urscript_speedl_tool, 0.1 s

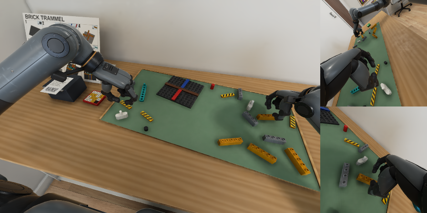R 437 416 355, -1 100 0, 19 0 98, 11, tips 17 27 108, 26 66 109, 6 43 74, -13 40 67. L -124 334 331, 0 100 1, -100 0 3, 7, tips 17 -30 107, 25 -63 109, 6 -44 75, -13 -40 67. Base. Camera 457, 0 73 68, 100 0 0

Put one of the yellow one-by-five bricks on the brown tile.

speedl(in_tool([0.000, -0.016, 0.050, -0.01, -0.04, 0.00]), a=5) # right
rq_move(224) # right
set_thumb([0.000, 0.000, 0.000]) # right
set_index([0.000, 0.000, 0.000]) # right
set_middle([0.000, 0.000, 0.000]) # right
set_ring([0.000, 0.000, 0.000]) # right
speedl(in_tool([0.000, 0.000, 0.000, 0.00, 0.00, 0.00]), a=5) # left
rq_move(236) # left
set_thumb([0.000, 0.000, 0.000]) # left
set_index([0.000, 0.000, 0.000]) # left
set_middle([0.000, 0.000, 0.000]) # left
set_ring([0.000, 0.000, 0.000]) # left
set_base([0.000, 0.000, 0.00])
